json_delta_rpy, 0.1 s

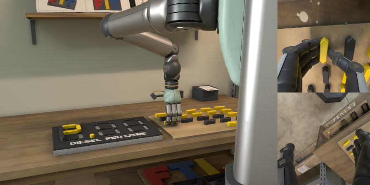R 397 -144 277, 0 0 -100, 0 100 0, 126, tips 0 -75 145, 23 74 147, 0 74 147, -23 74 147. L 453 339 30, 0 0 -100, 89 46 0, 15, tips 0 17 144, 23 -16 147, 0 -16 147, -23 -15 146. Base. Camera -683 144 425, 93 28 -23, 29 -96 -1

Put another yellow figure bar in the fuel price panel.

{"left": {"grip": 0.08, "thumb": {"thumb_x": 0.0, "thumb_y": 1.2, "thumb_z": 0.3}, "ring": {"ring_x": 0.0, "ring_y": -1.1, "ring_z": -0.2}}}
